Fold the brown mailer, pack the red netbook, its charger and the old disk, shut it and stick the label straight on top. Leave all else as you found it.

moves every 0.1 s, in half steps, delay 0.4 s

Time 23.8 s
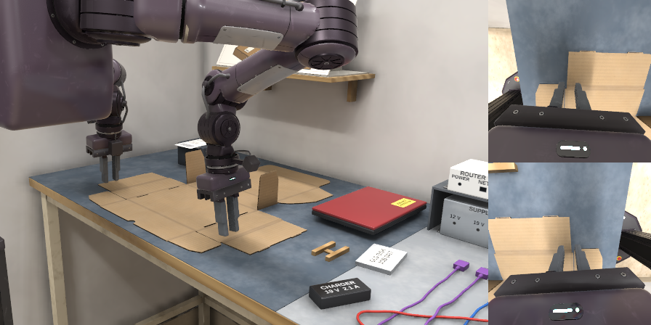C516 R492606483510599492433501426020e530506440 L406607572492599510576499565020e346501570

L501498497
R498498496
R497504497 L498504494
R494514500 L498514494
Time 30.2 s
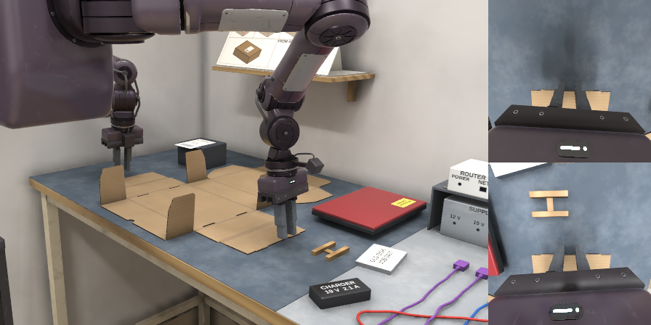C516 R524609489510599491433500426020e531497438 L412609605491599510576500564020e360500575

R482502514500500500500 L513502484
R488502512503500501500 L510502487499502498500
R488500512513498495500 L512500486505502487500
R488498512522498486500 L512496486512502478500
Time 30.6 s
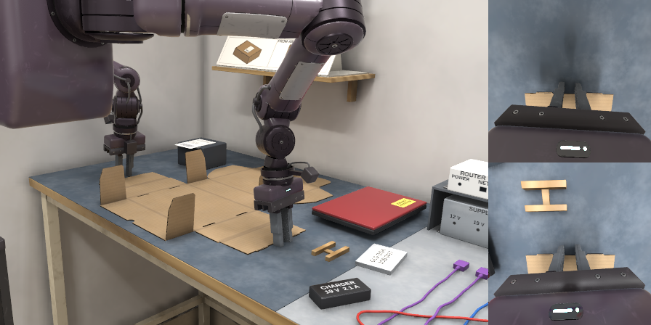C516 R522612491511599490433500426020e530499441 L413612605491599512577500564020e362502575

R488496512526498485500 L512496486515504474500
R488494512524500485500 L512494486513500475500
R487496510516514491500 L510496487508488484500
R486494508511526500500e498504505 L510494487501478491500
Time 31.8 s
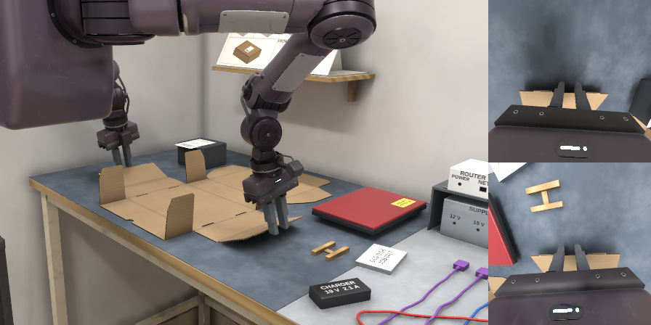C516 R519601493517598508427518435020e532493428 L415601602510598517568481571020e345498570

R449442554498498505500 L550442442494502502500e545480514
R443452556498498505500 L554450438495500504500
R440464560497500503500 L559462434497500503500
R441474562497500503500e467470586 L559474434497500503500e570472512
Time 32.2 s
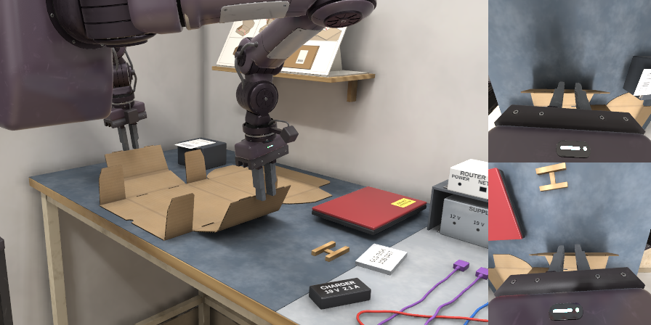C516 R511586502511599509428514432020e531486436 L424586594509599511571486569020e349494572

R443486556498500505500e463472576 L552488439495500504500e574462510
R453494548e470492563 L546496448e566470503
R466500532499500503500 L533500460498500501500e548482501
R479500517 L521498472498500501500e530488500
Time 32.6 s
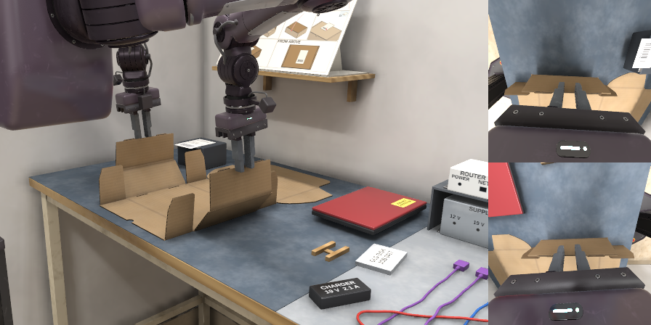C516 R498577515508600506428510431020e526481452 L436576581507599508572490569020e362489575

R490500508
R496498502 L502498495
hold
L498500496
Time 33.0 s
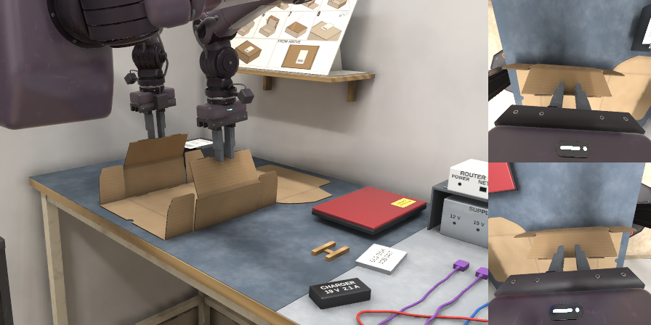C516 R489576524506600504428507431020e520480462 L445576571505600506572493569020e372484575

hold
hold
R500500496
R502500495
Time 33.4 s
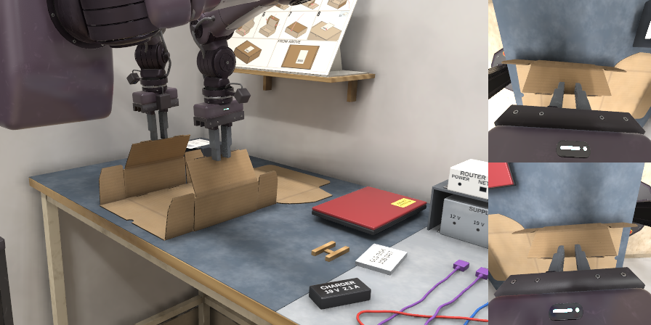C516 R489576525505600505428507431020e520480463 L446576570505600505572493569020e373484575

hold
hold
hold
R507472501504500494540e491466499 L487468484506500493500
R517450504509500490540e491446489 L476444464508500488494
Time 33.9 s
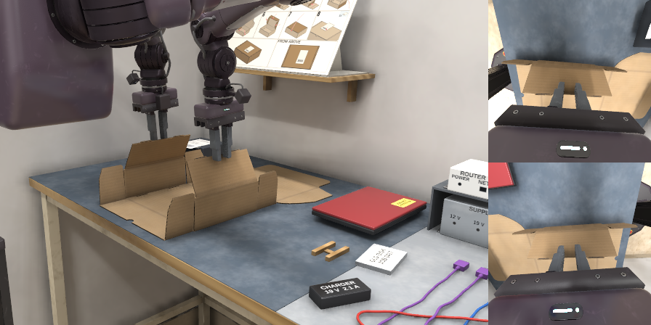C516 R489576525505600505428507431020e520480462 L445576570505600505572493569020e373484575

R525464509508500492540e496470491 L475462430501500491500
R535496516502500499540e500500500 L478498401492502497489
R546516526497500503540 L485516391487502501500
R547524530495500504500 L488520390486500502487
R544524532496500506500 L488520388486500502500
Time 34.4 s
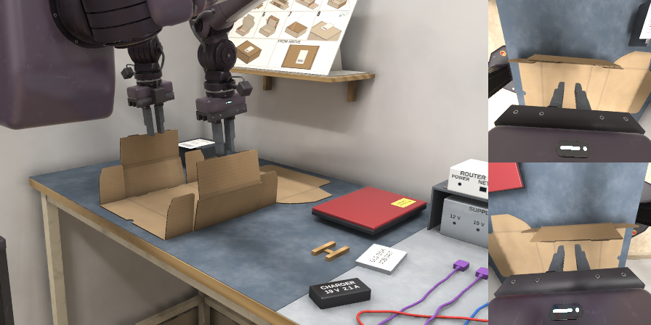C516 R492569526510599509429513431031e519473460 L442569565511599509571486569020e366482574

R540524529498500505500 L486518389486502502495e545508503
R539522525497500503500 L493520390488502503500e565506501
R536524524497500503500 L508526395492500501500e587514496
R536528524 L526532402494500500500e602524490
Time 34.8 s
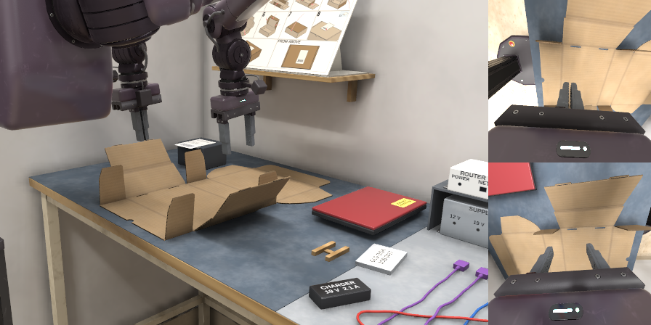C516 R501573532508600506428510431078e518476464 L439572541511599499572493569003e371484575

R532532524 L537536407e614528478
R526534520500500500500 L545540410
R520536516 L548544413
R514534512 L548544417
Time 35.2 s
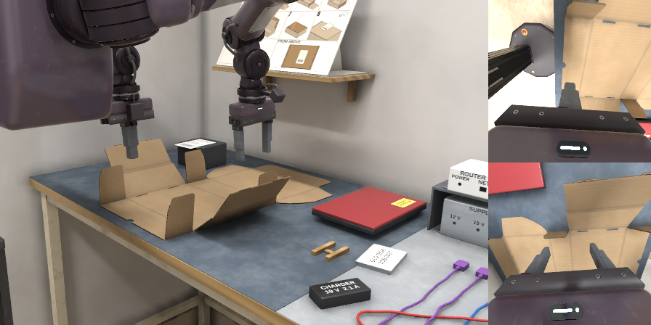C516 R510579539504600504428506431078e516481469 L439578518510599492572499569000e389487574

R509534507 L543544428
R503534503 L531544455
R500534500 L519544479e523526482
R497530499 L511540495e508520492
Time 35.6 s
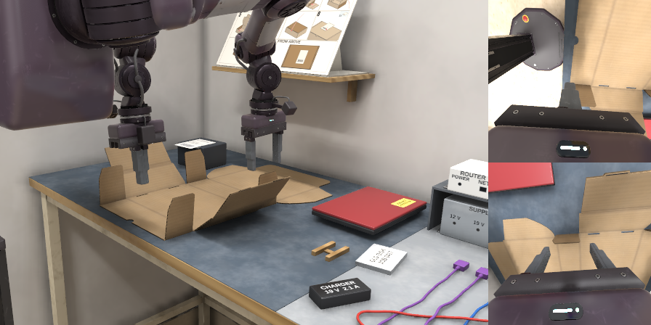C516 R515587544504600503428505431078e514487473 L450587499509599491572500569000e415496565

R497524499 L506534500e501520497
R497516499 L504526498e498516501
R497510499 L502516499e498510501
L500506500e497502503
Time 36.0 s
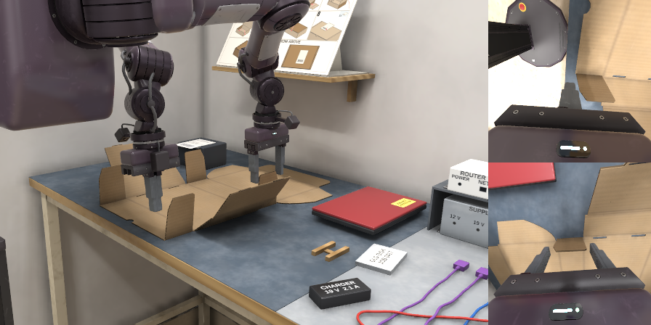C516 R516594544504600503428505431078e513491475 L457596490509599491572500569000e423501559

L500500500
hold
hold
hold
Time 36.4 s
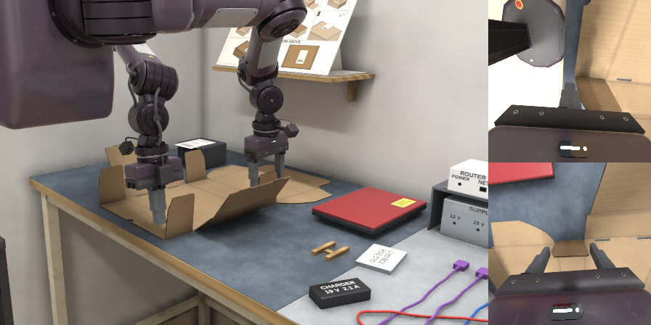C516 R516599545504600503428505431078e512493476 L458603490509599491572500569000e423505558

hold
R497498497
R495498498 L496500502
hold
L497498499
hold
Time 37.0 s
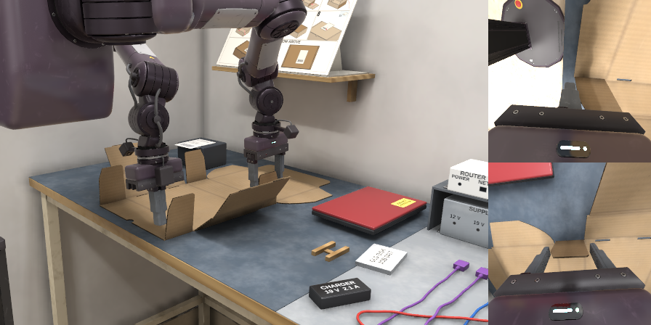C516 R516598545504600504428505431078e512493476 L458602490509599491572500569000e423505558

hold
R493498494 L504500505
R487496490 L511496511
R482484484 L518484516507498491500
R473476477 L520472522516496482500
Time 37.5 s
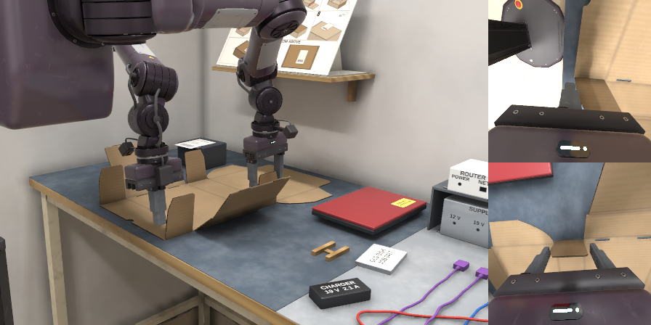C516 R516598545504600504428505431078e512493476 L458602491509599491572500569000e423504558

R469474472 L523470525521496478500
R465478469e508482488 L529472527522494475500
R462484466e506482489 L535476533523494473500
R462490466 L540482539527494471500e526478478
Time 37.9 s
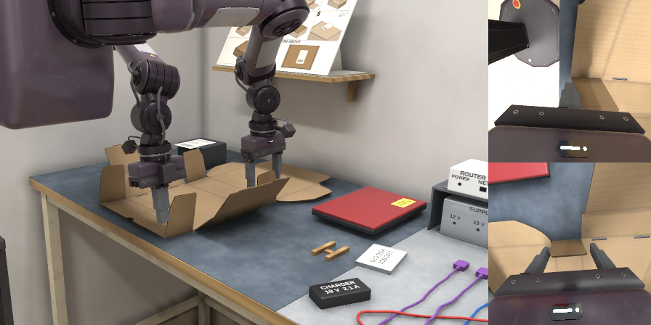C516 R514596543505600504428506431080e514491473 L460600493514599494572494569000e423502558

R465496469 L541488541527494471500
R469500472 L541492541526494474500
R471504473 L539496540521494478500
R469506474 L538498538518496481500
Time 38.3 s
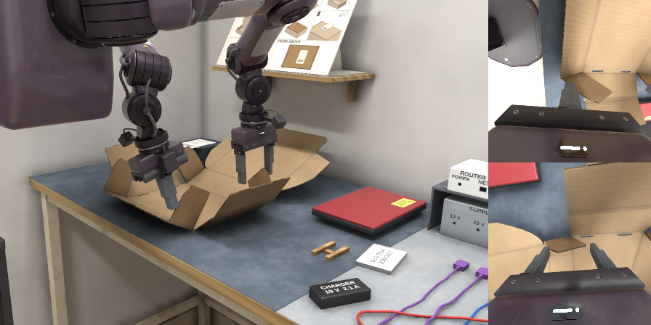C516 R507591537506600505428508431080e517486469 L466594499531595511566471569000e428497555

R466510471 L533504536512498488500
R465514467 L525508529506498493500
R465520467 L514506518
R467524468495500504500 L503504507
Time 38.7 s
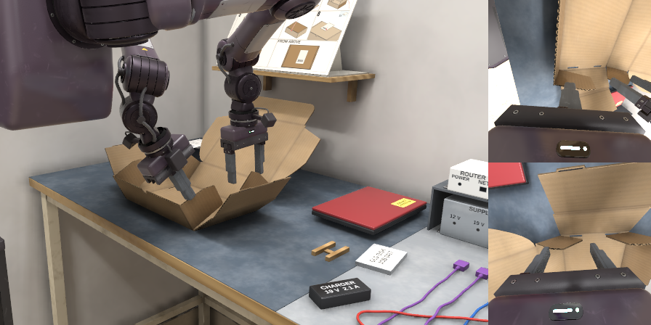C516 R502590532505600505428508431079e519485467 L475592507546584527557448564000e432496550

R471526473
R480526478495500504500
R488524488495500504500
R491524489494500507500
